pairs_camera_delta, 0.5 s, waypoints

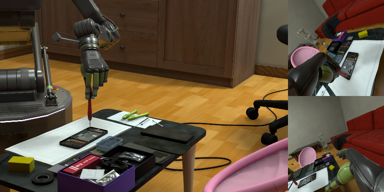R -567 -84 1221, 84 45 30, 31 6 -95, 96, tips 15 -12 123, 21 106 124, 4 106 125, -13 107 122, -28 104 102. L -170 -5 1427, -3 98 18, -39 -18 91, 0, tips 12 -41 124, 25 -55 126, 6 -54 125, -11 -43 56, -22 -42 51. Camera 796, 2 -96 -28

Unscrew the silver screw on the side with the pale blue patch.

R: position x=+0 y=+0 z=+0 | L: position x=-3 y=+1 z=-2 rotation rx=+0.7 ry=-28.9 rz=-8.8 thumb thumb_x=+4 thumb_y=-10 thumb_z=-3 index index_x=-2 index_y=+8 index_z=-3 middle middle_x=+0 middle_y=+3 middle_z=-1 ring ring_x=+0 ring_y=+0 ring_z=+0 little little_x=+0 little_y=+0 little_z=+0
